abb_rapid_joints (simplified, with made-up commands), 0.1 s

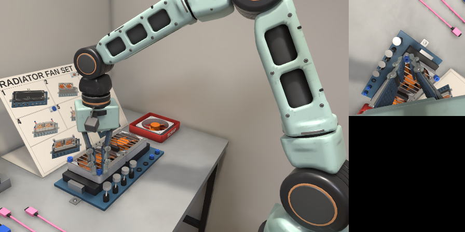R joints 8 27 25 100 -13 56 52, 509 97 90, 0 0 -100, 50 87 0, 14. Torso joints 235. Base. Camera 54 441 505, 51 -75 -42, -80 -59 9
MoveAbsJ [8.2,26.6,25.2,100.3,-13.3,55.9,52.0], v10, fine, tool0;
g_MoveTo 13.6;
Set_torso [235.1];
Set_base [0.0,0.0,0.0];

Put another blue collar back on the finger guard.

g_MoveTo 24.8;
